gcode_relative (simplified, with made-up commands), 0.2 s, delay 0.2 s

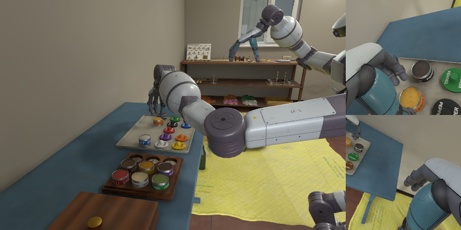R 590 -363 1117, 0 0 -100, 100 0 0, 119, tips 21 -14 152, 30 130 154, 6 130 155. L 958 -2 872, 0 0 -100, -84 54 0, 59, tips 22 -18 154, 34 -98 155, 9 -98 155. Base. Camera 439 960 1265, 39 -85 -35, -91 -40 -2

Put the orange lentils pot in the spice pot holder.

T2 G91 G1 X0.3 Y-0.3 Z-10.0
